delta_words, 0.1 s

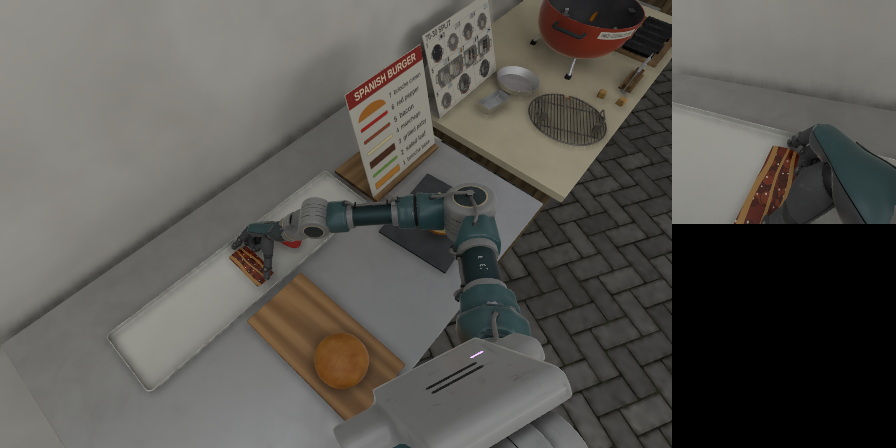R -180 865 476, -38 82 -43, -74 0 67, 74, tips 17 -14 122, 15 106 123, 6 44 74, -10 40 66, -21 39 60. Base. Camera 878, 3 83 56, 100 -4 0

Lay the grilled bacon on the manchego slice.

R right 3 down 5 near 2 tipaway 0 close 17t498511502i499496502m500500500l500499499 B500500500
